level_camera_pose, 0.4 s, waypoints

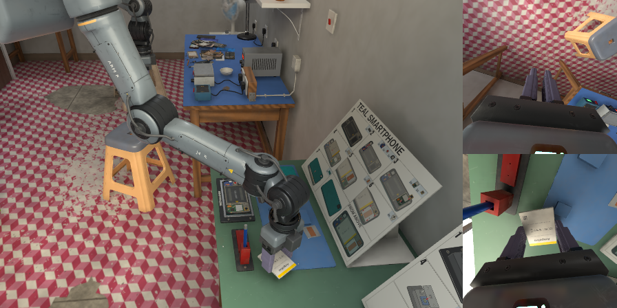R 132 681 521, 0 100 0, 79 0 62, 58. L -325 555 1258, 0 100 -1, -31 1 95, 15. Base. Camera 721, 2 58 82, 100 -3 0
R533670380500600500579500562058 L419639565500600499469501595015 B500500500

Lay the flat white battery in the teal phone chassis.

R532669415500600499592501539056
